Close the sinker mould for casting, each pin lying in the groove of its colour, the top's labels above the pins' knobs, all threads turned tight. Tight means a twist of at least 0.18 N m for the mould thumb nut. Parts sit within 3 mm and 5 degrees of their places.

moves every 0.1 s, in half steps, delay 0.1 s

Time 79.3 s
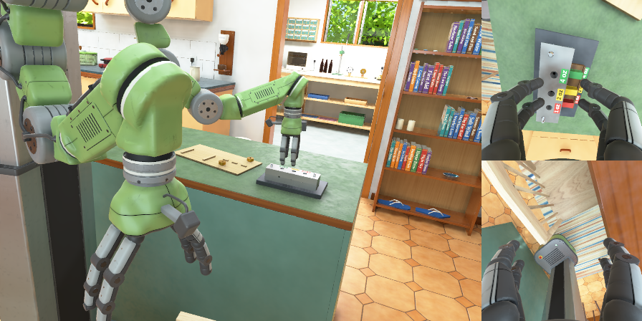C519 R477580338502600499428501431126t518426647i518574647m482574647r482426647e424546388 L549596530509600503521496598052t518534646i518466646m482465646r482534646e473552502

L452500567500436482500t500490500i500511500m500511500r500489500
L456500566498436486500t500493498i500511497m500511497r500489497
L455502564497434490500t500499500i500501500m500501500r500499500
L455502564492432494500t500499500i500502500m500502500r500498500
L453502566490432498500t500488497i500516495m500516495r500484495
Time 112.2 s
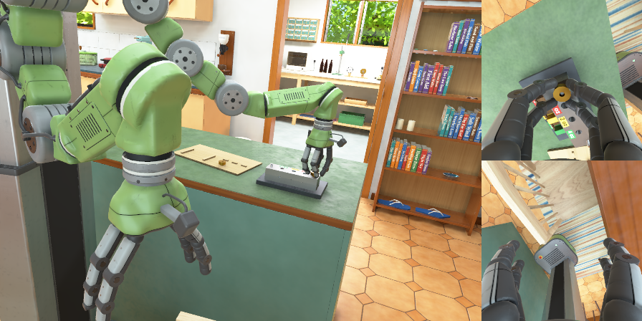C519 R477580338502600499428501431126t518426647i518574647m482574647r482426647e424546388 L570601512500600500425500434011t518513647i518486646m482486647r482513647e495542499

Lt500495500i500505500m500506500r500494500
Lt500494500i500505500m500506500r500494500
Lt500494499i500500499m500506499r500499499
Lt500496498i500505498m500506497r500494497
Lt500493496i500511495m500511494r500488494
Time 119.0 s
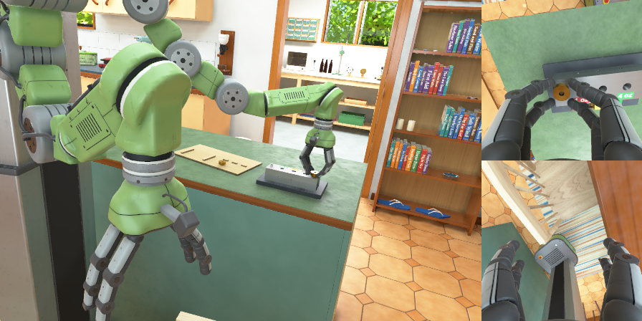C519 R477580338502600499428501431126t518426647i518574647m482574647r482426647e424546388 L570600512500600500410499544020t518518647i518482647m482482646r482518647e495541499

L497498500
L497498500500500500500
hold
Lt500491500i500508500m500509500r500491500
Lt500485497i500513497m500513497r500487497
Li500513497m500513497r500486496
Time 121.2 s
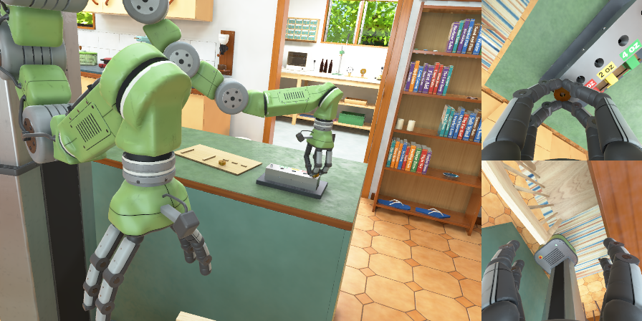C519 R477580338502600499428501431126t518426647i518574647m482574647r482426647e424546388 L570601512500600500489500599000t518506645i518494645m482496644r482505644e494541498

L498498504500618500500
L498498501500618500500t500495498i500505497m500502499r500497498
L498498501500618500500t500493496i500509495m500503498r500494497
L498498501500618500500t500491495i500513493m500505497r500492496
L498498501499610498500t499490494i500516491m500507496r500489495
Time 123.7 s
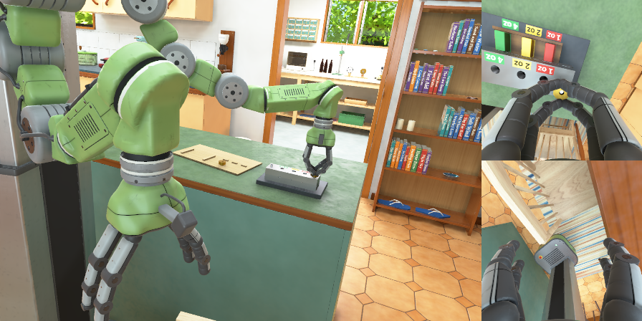C519 R477580338502600499428501431126t518426647i518574647m482574647r482426647e424546388 L570599512500600500597500475000t519502643i518493644m482496646r482508645e495537499

L501508502500534500500i500505498
Li500506498m500502498
Lt499499500i500513496m500505498
Li500513496m500507497
L497508503500504500500t499498500m500509497
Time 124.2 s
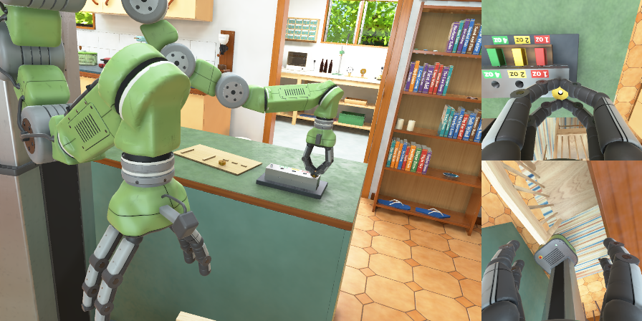C519 R477580338502600499428501431126t518426647i518574647m482574647r482426647e424546388 L571600512500600500590500457000t519504644i518491645m482495643r482507645e495537499

L497508503498522501500t499496499i500514494m500510496
L497508503498540501500t499495499i500515494m500511496
L500508503498552501500t499495498i500515493m500511495
L500508503500550500500
L498506504500534500500t499502500i500508497m500497500
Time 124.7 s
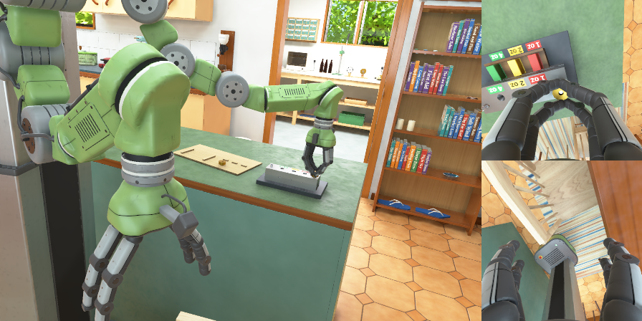C519 R477580338502600499428501431126t518426647i518574647m482574647r482426647e424546388 L571600512500600500574500433000t519500643i518492645m482500643r482511646e495536499

Lt499505501m500493501
Lt499503501i500506498m500495501
L498504501t499505503m500492503
Lt499505503m500493503r500494498
Lt500502500i500502499m500498501r500499499
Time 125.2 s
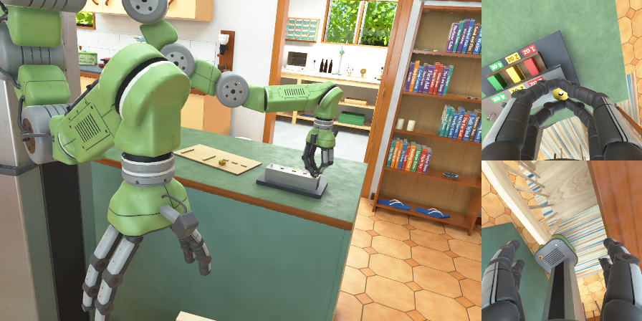C519 R477580338502600499428501431126t518426647i518574647m482574647r482426647e424546388 L571600512500600500567500426000t519502643i518490646m482500641r482511646e494536499

Li500499500m500500499r500502501
L498504504500498500500t500503500i500499500m500499500r500502500
L500502503500492500500t500503500i500498500m500497500r500502500
L500502503500460500500t500504501i500498500m500496501r500502500
L500502503498426501500t500509502i500494500m500490502r500505500
L500502503500406500500t499514504i500493500m500485505r500504500
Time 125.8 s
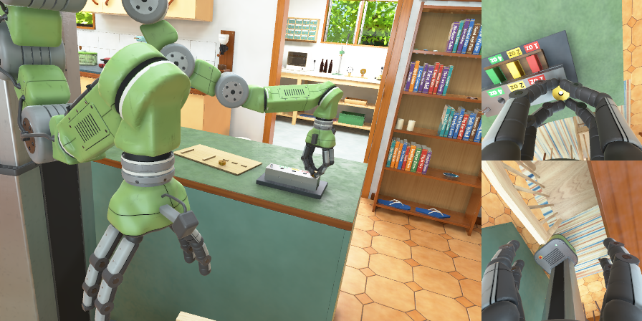C519 R477580338502600499428501431126t518426647i518574647m482574647r482426647e424546388 L571600512500600500579500439001t519504642i518487646m482497641r482514647e494537499

L498502504500402500500t499515505i500493501m500483506
L497502503501400502500t499509503i500498501m500482506
L496502501498400501500t500502501m500486504
L497500500500400500500i500502500m500498501
L496502498500408500500m500504500
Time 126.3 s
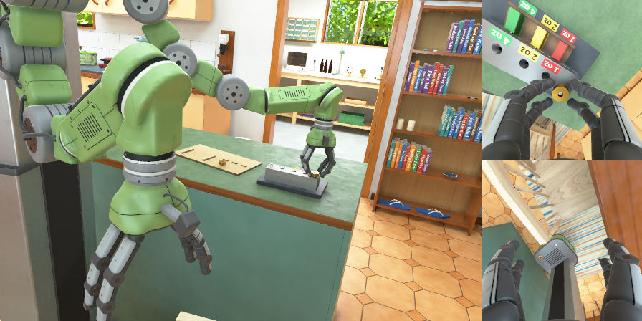C519 R477580338502600499428501431126t518426647i518574647m482574647r482426647e424546388 L571601513500600500598500520021t518519647i518481647m482476648r482518647e495538499

L497502497500440500500m500506499
hold
L497498500
hold
hold
Lt500491500i500509500m500509500r500492500
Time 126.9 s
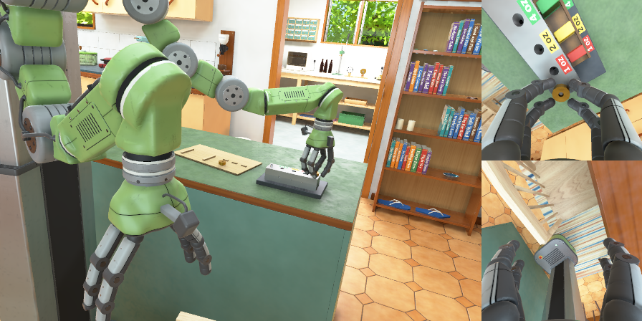C519 R477580338502600499428501431126t518426647i518574647m482574647r482426647e424546388 L571601512500600500585500553020t518518646i518482647m482482647r482518647e494539499

Lt500484498i500513497m500513497r500487497
Lt500486497i500514496m500514496r500486496
Lt500491497i500512495m500512495
Lt500490495i500516493m500516493r500488495
Lt500487494i500516492m500516492r500485493
Lt499486493i500516492m500516492r500484492
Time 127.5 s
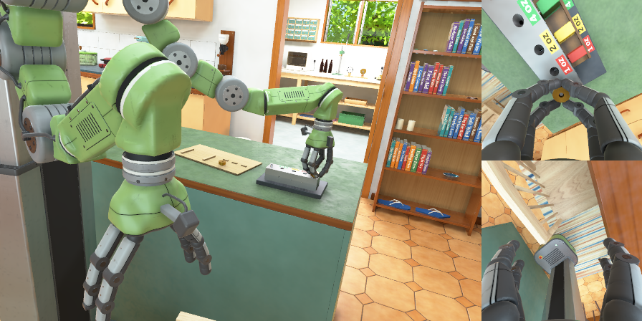C519 R477580338502600499428501431126t518426647i518574647m482574647r482426647e424546388 L570601512500600500585500553000t519506645i518492645m482492645r482509645e494539499

Lt499485492m500516491r500484491
Lt498485492r500484492
Lr500484492
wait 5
L497494500
hold
hold
L497496500500520500500
L497496500500542500500
L497496500500552500500
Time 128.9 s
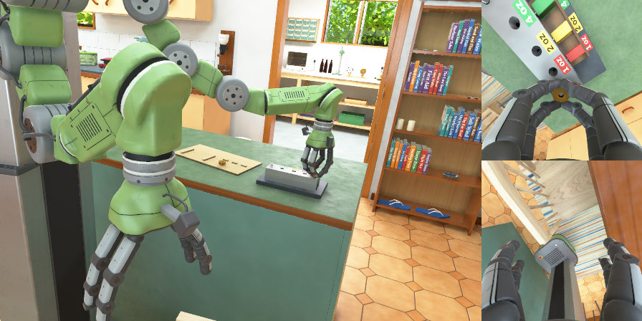C519 R477580338502600499428501431126t518426647i518574647m482574647r482426647e424546388 L571601512500600500592500540000t519500643i518492645m482495644r482504644e494539499

L497496500500550500500t499504500i500507497m500505498r500497498
L497496500500534500500t498508502i500507497m500505498r500495497
Lt496512503r500492496
Lt495514504m500504498r500487494
Lt493515505i500507497m500503498r500486494
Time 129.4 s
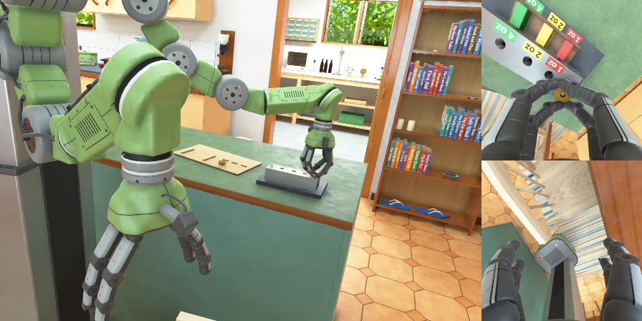C519 R477580338502600499428501431126t518426647i518574647m482574647r482426647e424546388 L570601512499600500598501518000t519502642i518490646m482498643r482508644e494538499

L501496502500504497500t492515506m500502498
L501496502500522497500
L501498502500542500500t499500503m500499500r500492497
L503498500500554500500r500488495
L501498502500554500500t498501504m500500499r500485493
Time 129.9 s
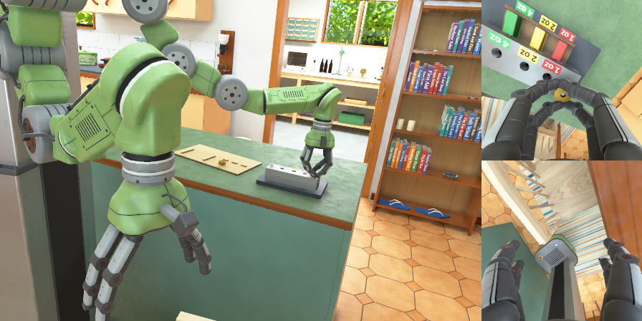C519 R477580338502600499428501431126t518426647i518574647m482574647r482426647e424546388 L570601512500600500600500500000t520500643i518489646m482497643r482507645e494539499

L498498501500536500500t496505505r500484492
L498498501500516500500t494511505m500500498
Lt492518505r500487494
hold
L500500500500506500500t497510501m500502500r500491496
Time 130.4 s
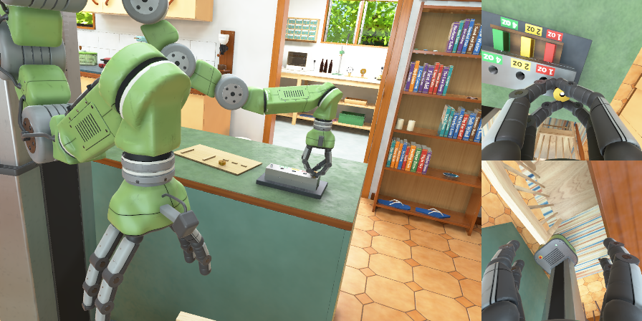C519 R477580338502600499428501431126t518426647i518574647m482574647r482426647e424546388 L570601512500600500598500480000t520498643i518487646m482496642r482508645e494538499

L500498500500524500500t496513501m500503501r500486493
L500498500500544500500t495516503m500504502r500484492
L502500499500554500500t494519505m500505501
L500504500500552500500t493520509m500506499
L500504500500536500500t492516509m500505497r500484492
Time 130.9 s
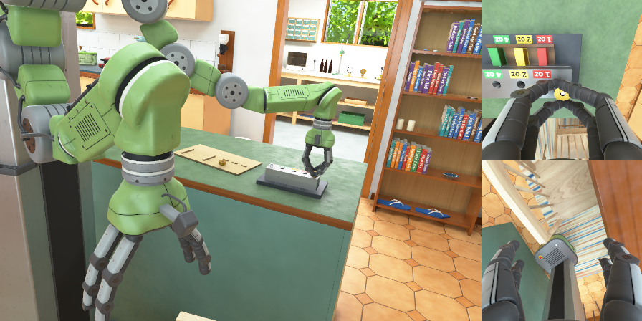C519 R477580338502600499428501431126t518426647i518574647m482574647r482426647e424546388 L570600512500600500587500450000t519501639i518490645m482500644r482507645e494537499

Lt499502506m500496499r500494498
Lt498503507m500492499r500491496
Lt498504507m500492499r500490496
L497508500498504501500t499507505m500493499r500492496
L497510500498522501500t499507503m500496500r500496498
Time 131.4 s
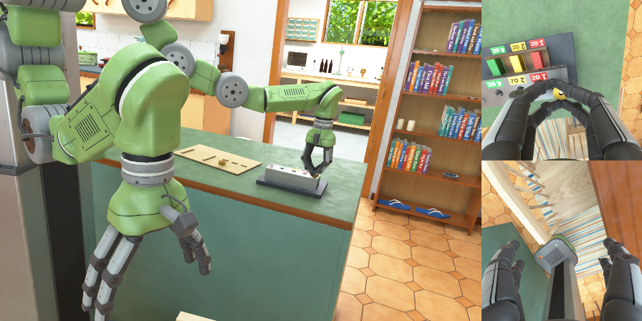C519 R477580338502600499428501431126t518426647i518574647m482574647r482426647e424546388 L571599512501600500583500444000t519496643i518486647m482494642r482505644e494537499

L497510500498542501500t499507502m500500501
L496510501500552500500t499509501m500506501r500498499
L496510501500550500500t498513503m500508501r500497499
L498508501500534503500t498517504m500508500
L500508500t497518506m500508500
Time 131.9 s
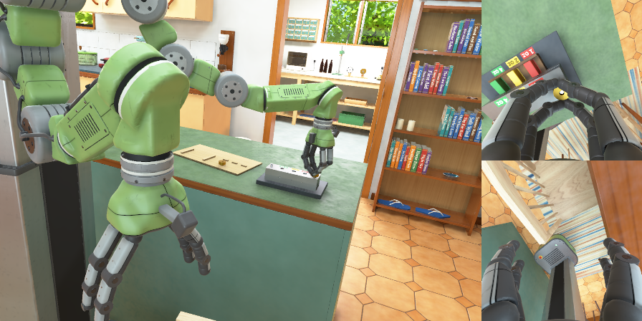C519 R477580338502600499428501431126t518426647i518574647m482574647r482426647e424546388 L570600512501600500558500419000t519502642i518489646m482499641r482510646e494536499

Lt497513506i500509496m500502501
Lt498502504i500513495m500499501
L500510500500502500500i500514494m500498500
L500510500499520498500
L500510500499540498500t499499501i500514494m500496502
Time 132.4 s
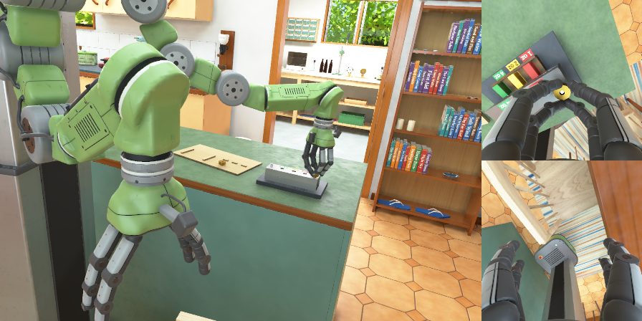C519 R477580338502600499428501431126t518426647i518574647m482574647r482426647e424546388 L570600512499600500554500416006t516515649i518493644m482500642r482511647e495535499

L498508501500552500500t499501501m500493503
L498508501500552500500t498503502i500515493m500489505
L499506498500534500500i500515492
L499506498500514500500t499502501m500486506
Lm500485507
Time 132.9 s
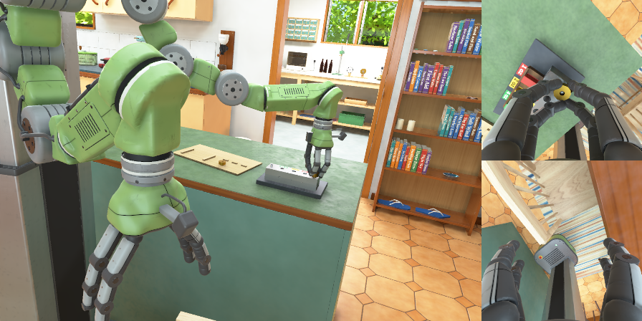C519 R477580338502600499428501431126t518426647i518574647m482574647r482426647e424546388 L570600512500600500521500402009t514518651i518493645m482501641r482511647e494535499

hold
Li500504499m500497502r500493498
Li500501499m500499500r500498499
Li500499500r500501500
L500502500t500502500m500498500r500502500
L500498500500492500500t500503500i500499500m500497501r500502500
L500498500500456500500t500503500i500498500r500502500
L500498500500420500500t501505498i500494500m500491502r500505499
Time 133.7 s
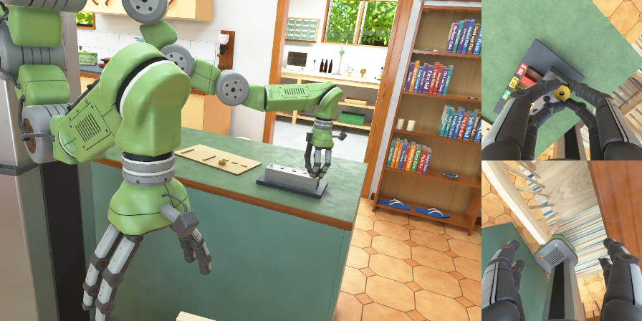C519 R477580338502600499428501431126t518426647i518574647m482574647r482426647e424546388 L570600512500600500525500403014t514520652i518490645m482500641r482514647e494535498

L498500501500398500500t503503496i500488501m500482504r500507499
L498500501500390500500t504499497i500486502m500479505r500505500
L497500500500388500500t503496498i500493502m500479505r500501501
L497498500500390500500t502496499i500500501m500493503
L496500498500392500500t501497499i500504500m500503501r500498500
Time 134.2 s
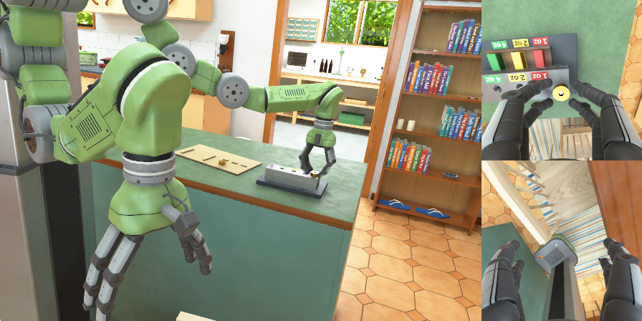C519 R477580338502600499428501431126t518426647i518574647m482574647r482426647e424546388 L571600512500600500592500460027t518521648i518478647m482476647r482520647e495537499

L496500498500392500500i500504500m500507500
L497500500500392500500t500499499
L497502500500400500500
L498502501500434500500
hold
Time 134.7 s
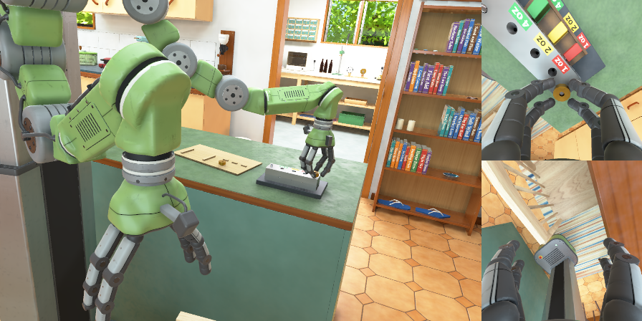C519 R477580338502600499428501431126t518426647i518574647m482574647r482426647e424546388 L570601512500600500588500548020t518518647i518482647m482482647r482518647e494539499

L497498500
hold
Lt500492500i500508500m500508500r500491500
Lt500484498i500513497m500513497r500487497
Lt500486497i500514496m500514496r500486496
Lt500491497r500488495
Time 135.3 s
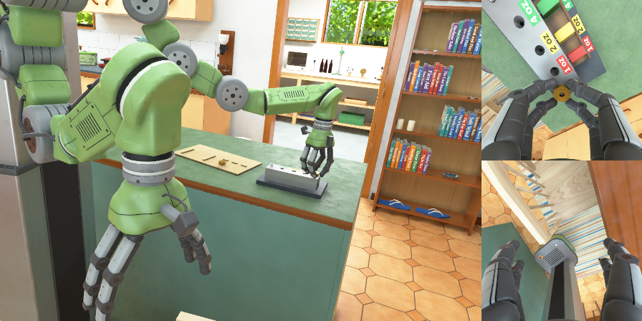C519 R477580338502600499428501431126t518426647i518574647m482574647r482426647e424546388 L570600512500600500586500552007t518511646i518488646m482488647r482512647e494539499

Lt500489496i500511496m500515494r500484493
Lt500487494i500514494m500516492r500484492
Lt499485493i500515493m500516492r500484492
Lt498488494i500516492m500516492r500484492
Lt497490494i500510495m500516491r500484491
